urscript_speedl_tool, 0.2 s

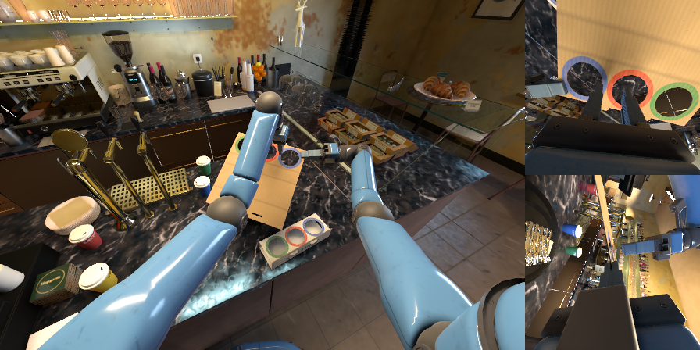R 164 464 605, -100 6 2, -6 -91 -41, 1. L 49 430 599, 13 92 36, -95 1 32, 34. Base. Head -5 43. Camera 1716, 0 69 73, 100 0 0

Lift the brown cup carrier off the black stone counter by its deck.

speedl(in_tool([-0.002, 0.002, 0.001, 0.00, 0.00, 0.00]), a=5) # right
rq_move(255) # right
speedl(in_tool([0.015, 0.093, -0.038, 0.50, 0.11, -0.41]), a=5) # left
rq_move(188) # left
set_base([0.000, 0.000, 0.00])
set_head([0.00, 0.00])
